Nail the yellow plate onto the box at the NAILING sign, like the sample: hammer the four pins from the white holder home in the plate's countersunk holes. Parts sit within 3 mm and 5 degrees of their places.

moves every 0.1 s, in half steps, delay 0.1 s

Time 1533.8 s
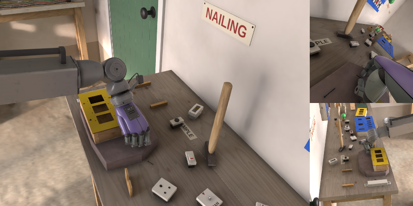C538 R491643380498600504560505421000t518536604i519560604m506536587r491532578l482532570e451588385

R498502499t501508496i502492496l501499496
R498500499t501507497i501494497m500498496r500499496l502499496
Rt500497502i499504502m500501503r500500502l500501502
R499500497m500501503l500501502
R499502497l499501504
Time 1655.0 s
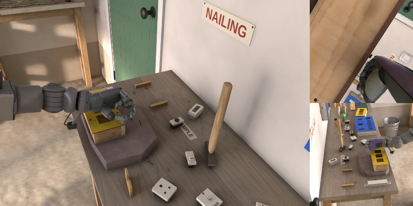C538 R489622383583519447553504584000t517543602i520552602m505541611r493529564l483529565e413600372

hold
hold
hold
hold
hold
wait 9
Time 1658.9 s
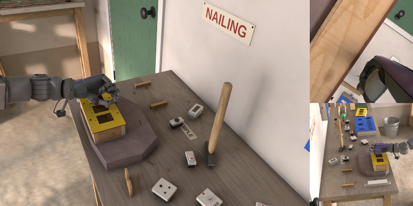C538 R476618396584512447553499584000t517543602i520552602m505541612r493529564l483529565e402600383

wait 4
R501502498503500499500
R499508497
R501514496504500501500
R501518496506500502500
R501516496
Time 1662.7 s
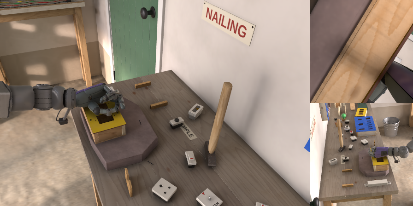C538 R476626396584515448553495584000t516543602i520551602m504561621r493529564l482528565e402607382

Rm500510501
Rm500510501
Rm500510501
Rm500510500
Rm500510500
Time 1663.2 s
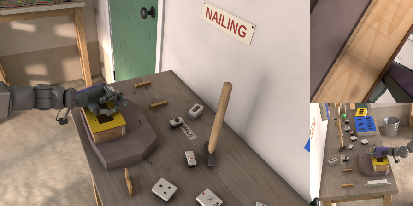C538 R476626396584515448553495584005t516544602i520551602m504577623r493529564l482528565e402607382

Rt501501500i500499498m500480490r499501509l500504505
Rt500495502i499507501m502455468
Rt501491502i499511502
R498498499t500491502i499511502
Rr499501503
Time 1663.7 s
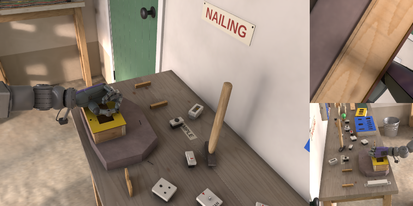C538 R476626395584515448554495584000t516539603i519557603m505544600r492530571l481532570e402607382

Rt500497500i500502500
Rt500499499i500499500m500498495r500501503
Rr500501503
Rt501501500
R501496498
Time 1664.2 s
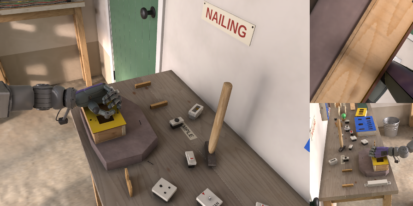C538 R476626396584515448553495584001t517534604i519562604m506537588r492532575l481532571e402607382

R501494498r500500501
R499490497
R499484497
R499474497r500500501
R499464497
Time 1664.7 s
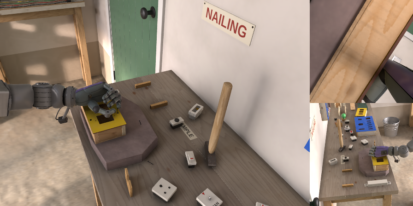C538 R476625396584515448554495584000t518535604i519562604m506537587r492532576l481532571e402605382

R499458497
R499458497r500499501
R501466498
R500474500
hold
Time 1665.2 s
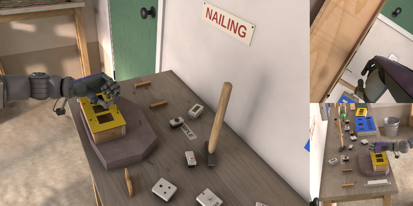C538 R476616395584515448554495584000t518535604i519562604m506537587r492531578l482532571e402598382

R499494497
hold
R499498497
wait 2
R502486494t500501500
R506472487t500503499i500498499m500499498r500500498l501500499
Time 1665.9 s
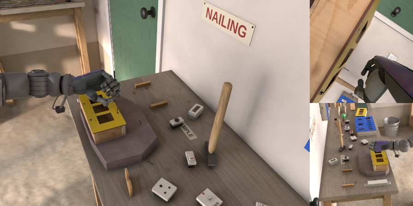C538 R476614396584515448553495584000t518535604i519562604m506537587r492531578l482532571e401597382

R513458477504500508500t500501500i499500500m500499500r499500500l501500500
R518454469511502517500t500501500
R521464468514502526500t500503499i500498499m500499498r500500498l501500499
R521480471518502531500t500505498i501495498m500498496r500499496l502499496
R521492475520500535500i501496498m500498496
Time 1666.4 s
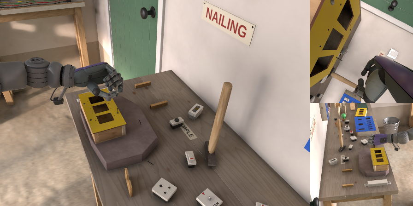C538 R479606390581527448555496584000t518537604i519561604m506536587r491531578l482532570e405586377

R523496477520500535500t500497501i500502501m500501502r500500502l500501502
R521498478520500535500m500501503l500501502
R521498478520502535500l500501503
R523498477522502536500m500501501l500501502
R523498477522502536500
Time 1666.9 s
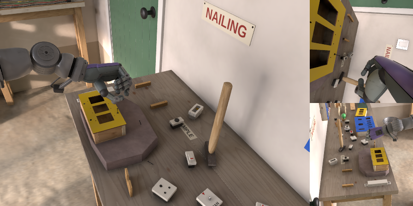C538 R484607385569557454556498583000t518536604i519561604m506535586r492531578l482532569e415574370

R523500477520500535500
R523502477520500535500
R525504473522502536500
R526510472522502536500
R530516469520502535500
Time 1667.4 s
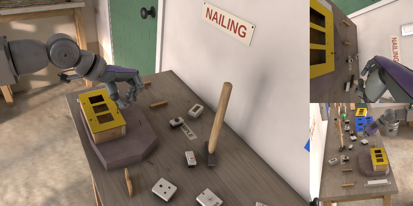C538 R489608380547582466557501582000t518536604i519561604m506536586r492531579l482532570e430565362

R532524466520500535500
R534534463520500535500
R536540459520502535500
R540546457520502535500
R541550455520502535500
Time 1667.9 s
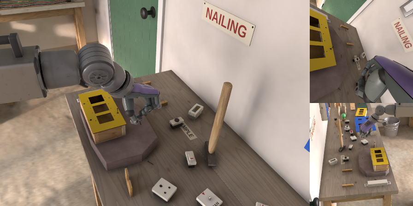C538 R496616372520596482557504582000t518536604i519561604m506536587r492531579l482533570e450565349

R540558457519500534500
R538560460516502530500
R525564473511502519500
R512564486507500512500
R501552496
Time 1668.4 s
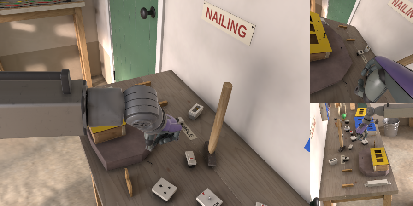C538 R505630363494600496557507582000t518536604i519561604m506536587r492531579l482533570e471577336

R499536497
R498518499
hold
hold
hold
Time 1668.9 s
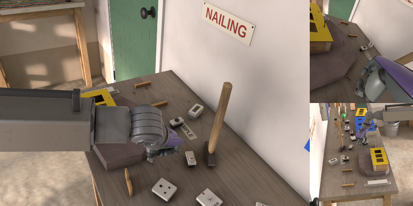C538 R505639363492600497556507583000t518536604i519561604m506536587r492531579l482533570e472584335

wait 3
R494508501
R489518505
R485528509499500497500
R483532511
R483536511
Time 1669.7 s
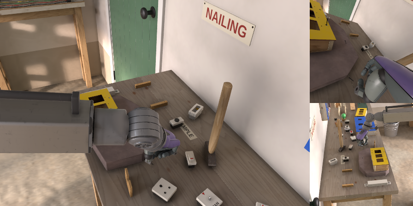C538 R504643364492600497556507583000t518536604i519561604m506536587r492531579l482533570e470587336

R485534509498502499500
R488528507
R492518504
R497510501
hold
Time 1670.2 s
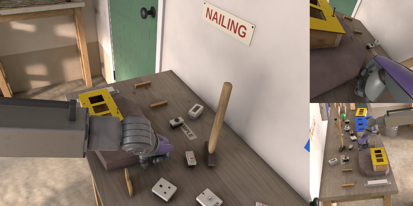C538 R501650366493600496557507582000t518536604i519561604m506536587r492531579l482533570e467594339

hold
hold
R498500499
R498504499
hold
hold
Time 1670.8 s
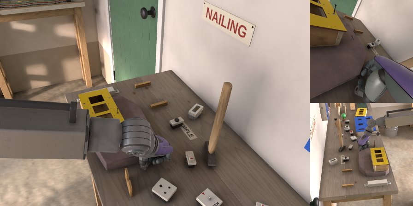C538 R501652366493600496557507582000t518536604i519561604m506536587r492531579l482533570e467595339

hold
hold
R497498501
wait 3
R498500499
R498502499
R498506499
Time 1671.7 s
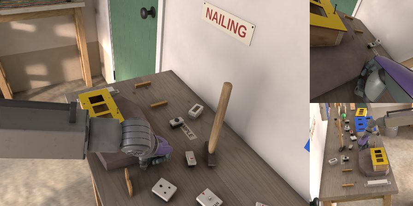C538 R501652366493600496557507582000t518536604i519561604m506536587r492531579l482533570e467595339

R498506499
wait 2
Ri499500501
hold
R499502497
Ri500500502
hold
Ri499501502
hold
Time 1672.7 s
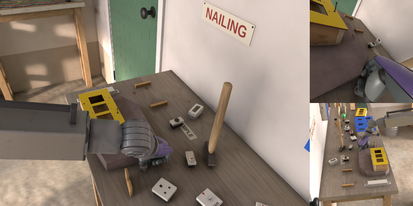C538 R501653366493600496557507582000t518536604i519560604m506536586r492531579l482533570e467596339

hold
Rt500501500i500501501
R499504497t500503499i500498499m500500499r500500498l501500499
Rt500507497i501495497m500499496r500499496l501499497
R498504499t501510495i502492496m500498496l501499496
R498502499m500498496r500499496l501499496
R498500499t500497502i499504502m500501503r500501502l500501502
R498502499i498504503l500501502
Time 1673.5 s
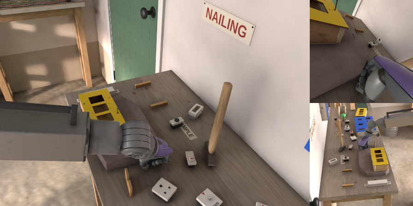C538 R501654366493600496557507582000t518543601i520554601m506534582r492530575l483531566e467597339

R498504499t499496503m500502504
R498506499t499497502i499504503l500500502
Rt500496503i499504504l500500503
Ri499505504l500500502
Rt499495504
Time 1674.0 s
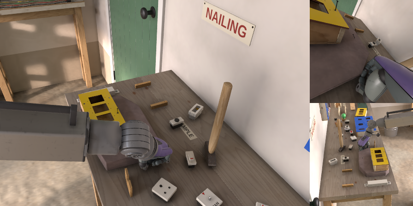C538 R500653366493600496557507582000t518540602i520556601m506536586r492532578l482532570e467597339

Ri498506505
R500506500t499495504
Rt499494504i498507506
R500506500
Ri498508506
hold
Rt500496503i498509505
hold
Ri498510505
Rt500498501i499503502
R501506498t500503500i500498500
Ri501496500
Rt501504500
R498504499i500498500
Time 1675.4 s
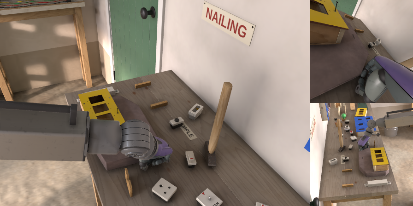C538 R501653366493600496557507582000t517539603i520555602m506536586r492532578l482532570e467596339

Rt501502501
hold
Rt500502501
R500504500t500502501
hold
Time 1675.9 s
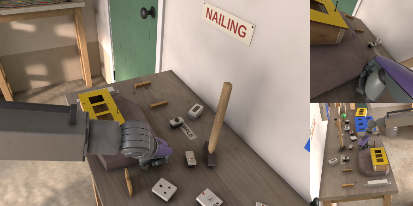C538 R500653366493600496557507582000t517541603i520553602m506536586r492532578l482532570e467596339

hold
Rt501502501
hold
Rt500500501
Rt501500500i501498499r500500499
Rt501502498i501496497m500499496r500499496l501500497
Rt501505497i501494496m500498496l501499496
Rm500498496r500499496l502499496
Rt501504499i501496498m500498496r500499496l501499496
R500504500t501502500i501497499m500498496r500499496l501499496
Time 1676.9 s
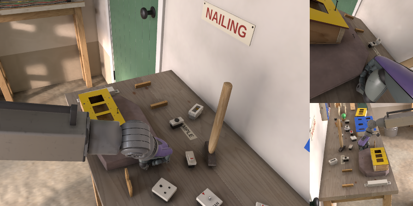C538 R500653366493600496557507582000t517541602i520552601m507535583r492531575l483531566e467596339

Rm500499496r500499496
Ri500498499m500499496r500499496l500500498
Rm500500497r500500496
Rl500501500
hold
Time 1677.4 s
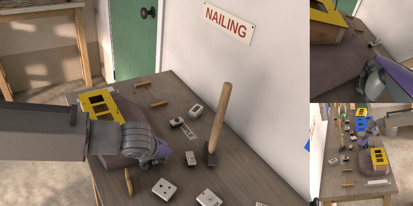C538 R501653366493600496557507582000t518542602i521551601m507533577r492529570l483530561e467597339

hold
hold
hold
R500500500
R498500499500498500500
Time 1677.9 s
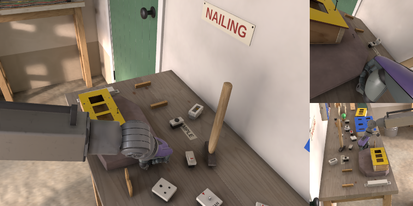C538 R501653366493600496557507582000t518541602i521551601m507533576r492530569l483531561e467597339

R498498499
R498494499t500503499i500497498m500500501
R498490499
R498488499
hold
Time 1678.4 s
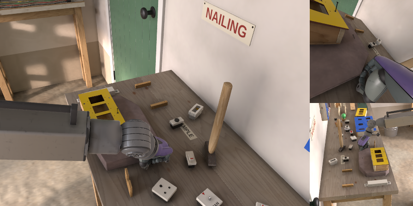C538 R501653366493600496556507583000t517541603i520551602m507533577r492530569l483531561e467596339

Rt501504498m500500499
Rm500500498r500500497l501500500
Rt502505497i501496497m500500497r500500496l501500499
Rt501506497m500500496l501500498
Rm500500496r500500496l501500498
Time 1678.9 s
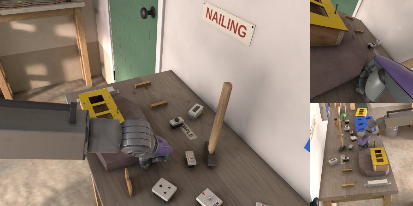C538 R500652366493600496556507583000t517541603i520551602m507533575r492530568l483531560e467595339

Rt501506497r500500496l500500498
Rt501501500i500499500m500499497r500499496l500500498
Ri500500499m500500501r499500499l501500502
Ri500500499m500500504r499500502l501500504
Rt501501499m500501506r499501504l501500505
R500496500t500500499i500500499m500501505l500500505
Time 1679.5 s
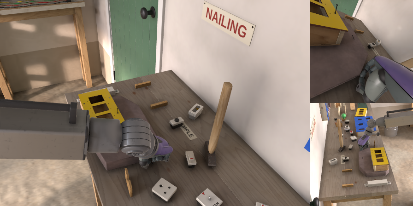C538 R500652366493600496556507583000t517541604i520552602m507533573r492529567l483531559e467595339

R501490498t500498500i499503501m500501507r500500503l500501506
R506484494t500495501i499507502m500503508r500502505
R511478491t501494503i499508503m499503509r499502505l500500506
R514478490t500496501r499502504l500500505
R514478490i499502501m500501502l500500504
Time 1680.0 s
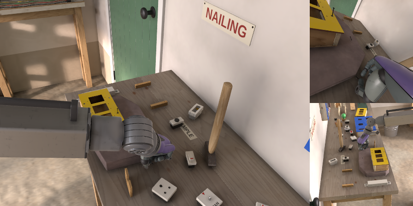C538 R502649365493600496556507583000t517536605i519560604m506536585r491531574l482531566e468593338

R510484492t500500499m500500501r500500502
R506490494l500501502
hold
R498498499r500499501
Rl501501501
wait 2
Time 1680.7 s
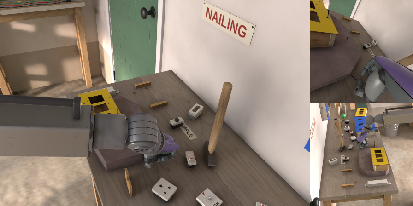C538 R504646364493600496556507583000t518535604i519560604m506536587r491531579l482532570e470590337

hold
hold
Rl500500501
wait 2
R497502501502500501500r500500499
R496506502
R494510501
R493512503503500499500
R493514503
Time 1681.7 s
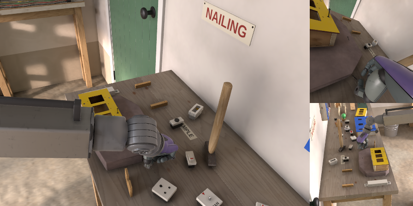C538 R503648365493600497556507583000t518535604i519560604m506536587r491531579l482532570e470592337

R493514503
R495512504502500501500
R495510504
hold
hold
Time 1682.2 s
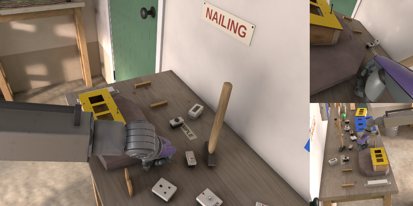C538 R502652366492600499556506583000t518535604i519560604m506536587r491531579l482532570e469595337

hold
R498498499
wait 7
R498500499
R498504499
R498506499
R498506499
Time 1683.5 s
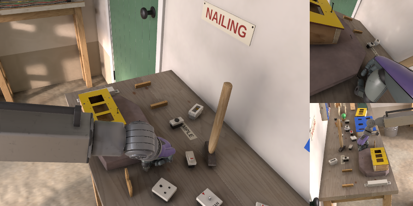C538 R502652366492600499556505583000t518535604i519560604m506536587r491531579l482532570e469596337

hold
hold
Ri500501501
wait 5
Ri499501502
hold
hold
hold
R499504497
hold
hold
Rt500502500i500501501
Rt500503498i500498499m500500499r500500498l501500500
R498502499t501507497i501495497m500498496r500499496l501500497
